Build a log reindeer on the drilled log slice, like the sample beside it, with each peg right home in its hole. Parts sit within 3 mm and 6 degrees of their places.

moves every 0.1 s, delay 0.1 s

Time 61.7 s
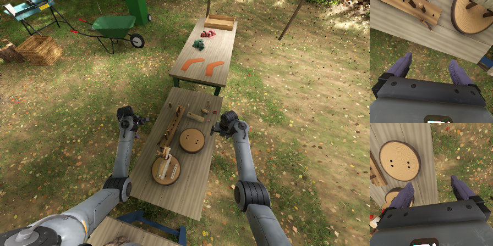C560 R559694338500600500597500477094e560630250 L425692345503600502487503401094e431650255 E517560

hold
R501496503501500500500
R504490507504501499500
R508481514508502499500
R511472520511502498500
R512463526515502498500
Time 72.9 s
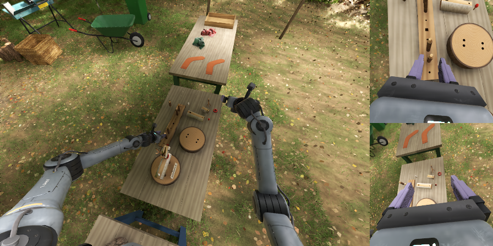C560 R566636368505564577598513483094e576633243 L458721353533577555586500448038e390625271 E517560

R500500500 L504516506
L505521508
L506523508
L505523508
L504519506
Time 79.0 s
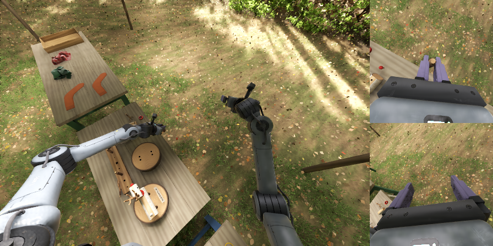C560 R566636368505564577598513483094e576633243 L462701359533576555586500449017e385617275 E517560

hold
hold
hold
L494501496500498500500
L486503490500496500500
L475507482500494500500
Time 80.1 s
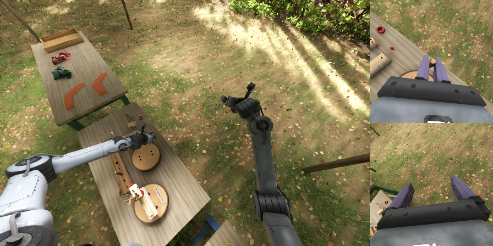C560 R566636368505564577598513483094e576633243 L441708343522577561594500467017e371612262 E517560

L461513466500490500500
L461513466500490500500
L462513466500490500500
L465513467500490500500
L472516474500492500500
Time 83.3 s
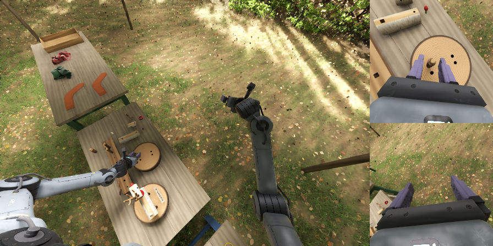C560 R566636368505564577598513483094e576633243 L412729316505576565600500492039e367614250 E517560

L499478491
L496472488499499500500
L493469485499497500500
L486474480498492499500
L480483472497488499500
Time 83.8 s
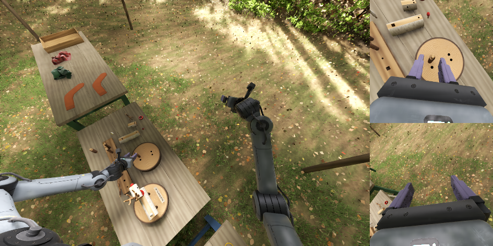C560 R566636368505564577598513483094e576633243 L409714308502577563600499498039e359601248 E517560

L473492465497485499500
L469500462497484499500
L467504461497483499500
L467507462497483500500
L470511466498485501500
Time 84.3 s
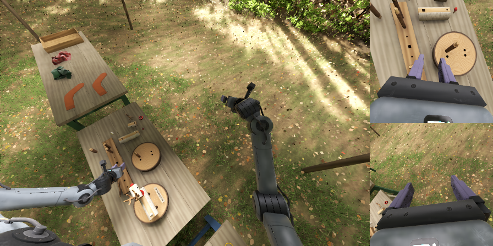C560 R566636368505564577598513483094e576633243 L392714288485581557596498528039e356594245 E517560

L475515471498487501500
L484515481499492501500
L492512492500496501500
L498507497
L500502499
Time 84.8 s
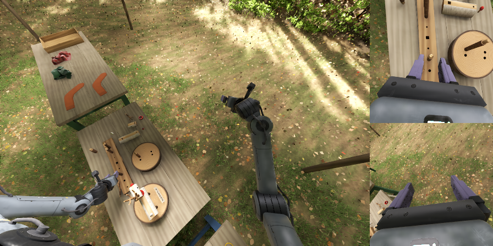C560 R566636368505564577598513483094e576633243 L385720279476582553591500541039e357599242 E517560

hold
hold
L499504502
L499509504
L498516506
L498522507499500499500
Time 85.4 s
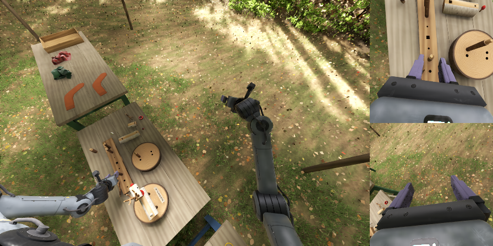C560 R566636368505564577598513483094e576633243 L384723280476582553591500541039e358602242 E517560

L497524508
L496523507e508516502
L497519505
L498513505
L499508503
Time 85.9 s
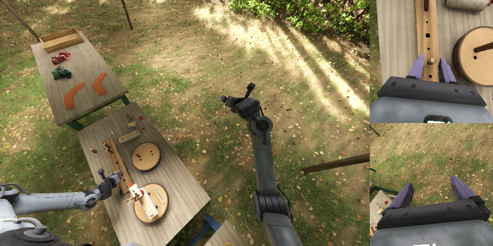C560 R566636368505564577598513483094e576633243 L383735283477582552591500541039e361609242 E517560

L500504501
L499502500
hold
L500500500
hold
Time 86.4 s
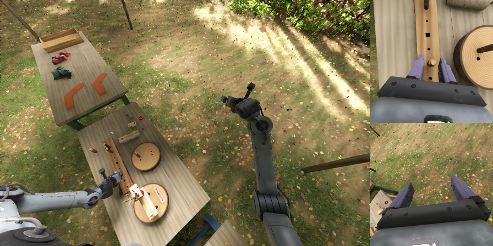C560 R566636368505564577598513483094e576633243 L382737284477582552591500541039e362610242 E517560

L500500500500500500462
L500500500
hold
hold
hold
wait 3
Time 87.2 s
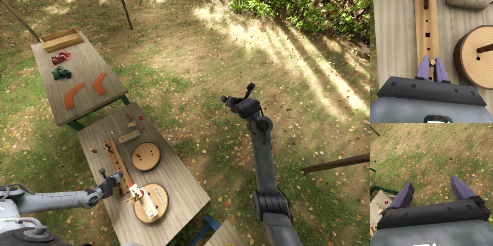C560 R566636368505564577598513483094e576633243 L382737284477582552591500541017e362610242 E517560

L500499500
L500496500
L500492500
L501485502
L505478504
L514475511500499500500
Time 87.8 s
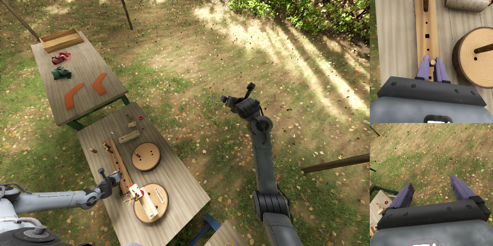C560 R566636368505564577598513483094e576633243 L383732284477582552591500541017e360605243 E517560

L524477518
L534482525499498499500
L540486530
L543488534500499500500
L542491534
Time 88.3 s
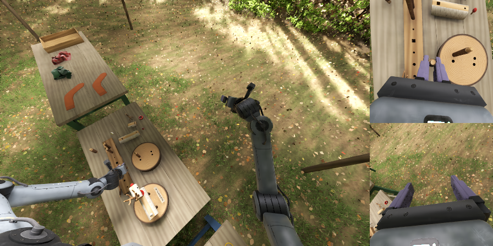C560 R566636368505564577598513483094e576633243 L399721297476583551590500543017e362606248 E517560

L535497529
L527503523
L517508514501500500500
L508510507
L502507502
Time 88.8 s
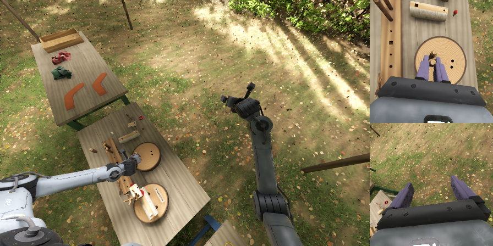C560 R566636368505564577598513483094e576633243 L414722310475582551590500544017e368616251 E517560

hold
hold
hold
L500501499
L500503500
L500506500499499501500
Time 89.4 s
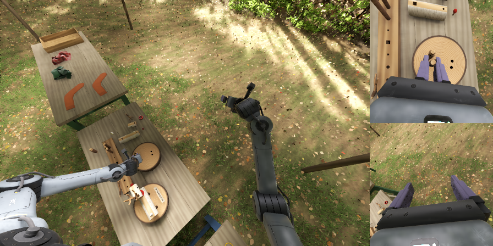C560 R566636368505564577598513483094e576633243 L414723310475582551590500544017e369617251 E517560

L500508500
L501509499
L500508500
L500508500
L500508500
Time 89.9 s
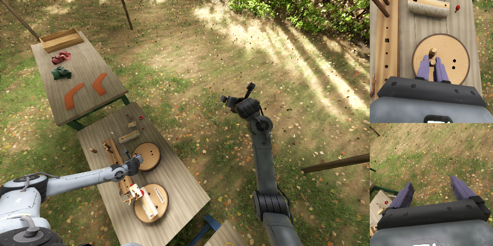C560 R566636368505564577598513483094e576633243 L414728310474582551589501545017e371620251 E517560

L500507499
L500506500
L500505500
L500503500
L500503499
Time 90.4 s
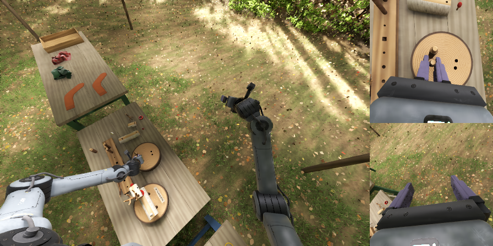C560 R566636368505564577598513483094e576633243 L414731310474582551589501545017e373622251 E517560

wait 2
L500502499500500500522
L500501499
hold
L500500499
L501497498
L502491498
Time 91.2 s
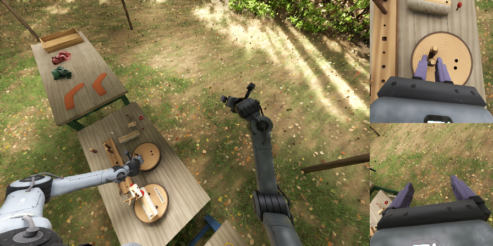C560 R566636368505564577598513483094e576633243 L414730310474582551589500545037e372621251 E517560

L502483496
L502476494
L498469494500499500500
L491466498500498500500
L476471504501494501500
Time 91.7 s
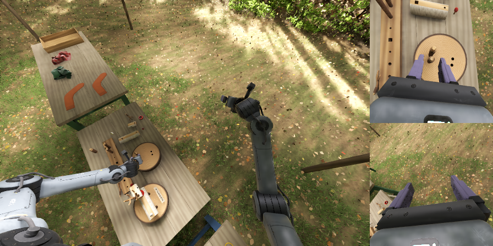C560 R566636368505564577598513483094e576633243 L415718307474582551589500546039e365612250 E517560

L462479509501491501500
L453489512502489501500
L447495514502488502500
L445500515502487502500
L445503515502487502500
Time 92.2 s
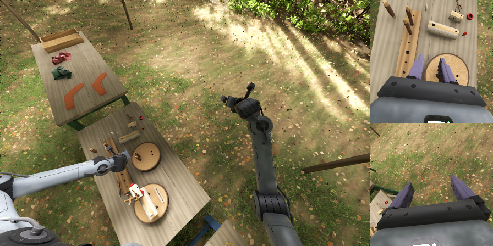C560 R566636368505564577598513483094e576633243 L391710313462580547579501561039e360602248 E517560

L446506514502487501500
L447508514502488501500
L451513513502489502500
L458518511501490501500
L472518507501493501500
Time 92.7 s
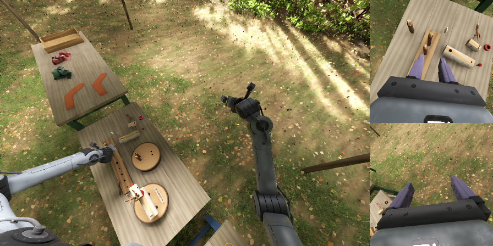C560 R566636368505564577598513483094e576633243 L362715320450577540563500578039e361605248 E517560

L484515504501496501500
L494510501
hold
hold
hold
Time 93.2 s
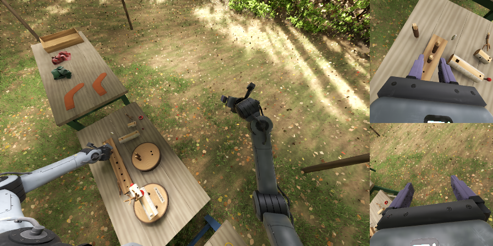C560 R566636368505564577598513483094e576633243 L356721322448576538558500581039e363609248 E517560

L499504501
L497509502
L496516504
L494521506
L493524506
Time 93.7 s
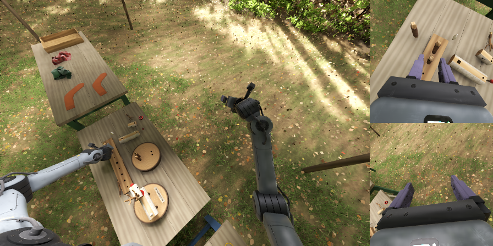C560 R566636368505564577598513483094e576633243 L354727323448577538558500581039e366614249 E517560

L493522506
L494518504
L496513503
L497508502
L498505501
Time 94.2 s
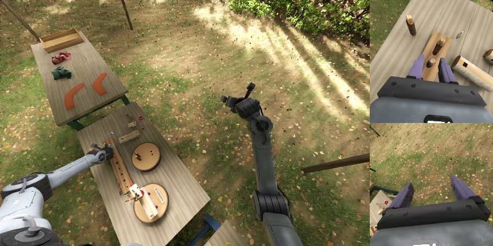C560 R566636368505564577598513483094e576633243 L351736326448576538558500581039e373622251 E517560

hold
hold
hold
L500500500500500500462
hold
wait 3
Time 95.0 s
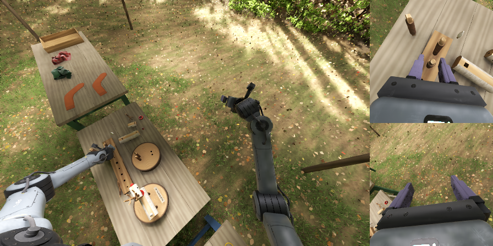C560 R566636368505564577598513483094e576633243 L351737326448576538558500581026e373622251 E517560

hold
hold
hold
L500498500
L500495500
L501489501
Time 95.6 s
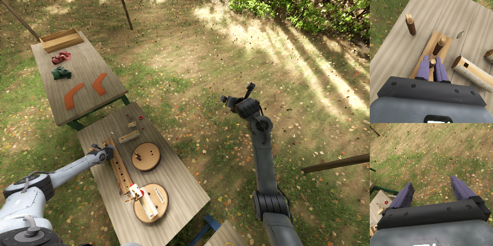C560 R566636368505564577598513483094e576633243 L351736326448576538558500581016e372621251 E517560

L502483501
L509479502500502500500
L519479503500504500500
L532483505499505500500
L543489506499507500500
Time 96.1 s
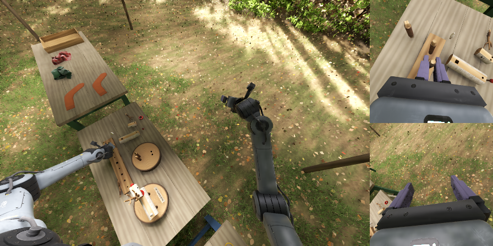C560 R566636368505564577598513483094e576633243 L359726327450577540562500578016e367614251 E517560

L550493507500509500500
L553496506500509500500
L553496505500509500500
L553495503500509500500
L552495501500509500500
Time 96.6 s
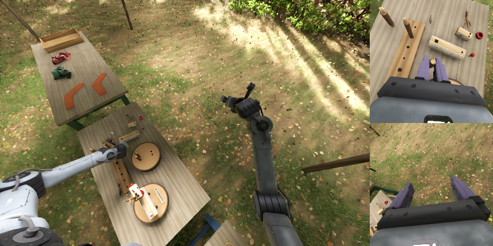C560 R566636368505564577598513483094e576633243 L388722330457577548575501566016e370617253 E517560

L553494500501509500500
L553494499501509500500
L552494498500509500500
L552495496500509499500
L551496494500509499500
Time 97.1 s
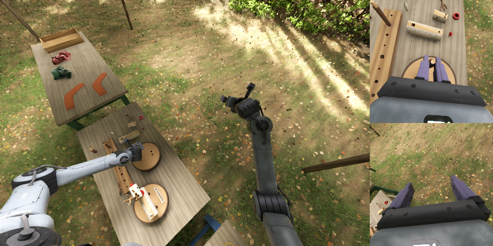C560 R566636368505564577598513483094e576633243 L417719330466576555585500552016e376622258 E517560

L544501493500507500500
L534506495500506500500
L521509496500504500500
L509509498
L502507499
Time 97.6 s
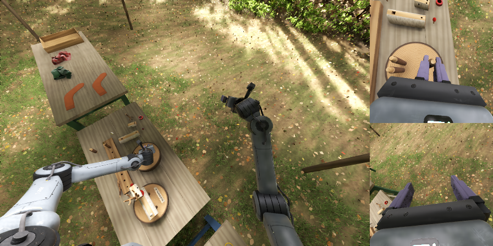C560 R566636368505564577598513483094e576633243 L433722327471576558590500544016e383626262 E517560

hold
hold
hold
L500502500
L500503500
L500506500
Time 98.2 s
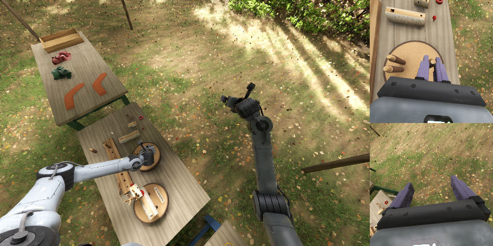C560 R566636368505564577598513483094e576633243 L433723327471577558590500544016e384627262 E517560

L500508500
L500509500
L500508500500501500500
L500508500
L500508500
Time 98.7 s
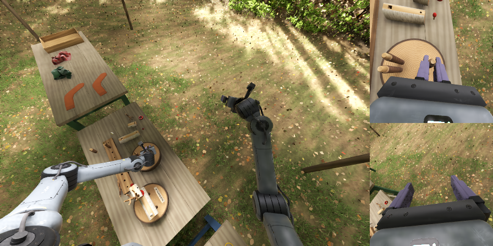C560 R566636368505564577598513483094e576633243 L433728327472576558590500544016e386629263 E517560

L500508500
L500507500
L500505500
L500503500
L500504500
hold
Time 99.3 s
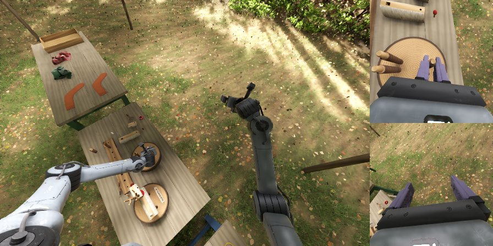C560 R566636368505564577598513483094e576632243 L433730327472576558590500544016e388630263 E517560

hold
L500502500500500500522
L500501500
hold
L500500499
L500497498
L501492497
L502484495
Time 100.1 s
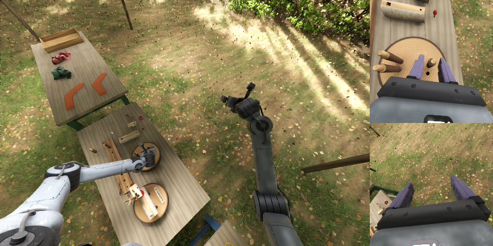C560 R566636368505564577598513483094e576633243 L433729327472576558590500544038e387629263 E517560

L503476493
L498470494500499500500
L492469498500498500500
L477477505501496500500
L463487512501495501500
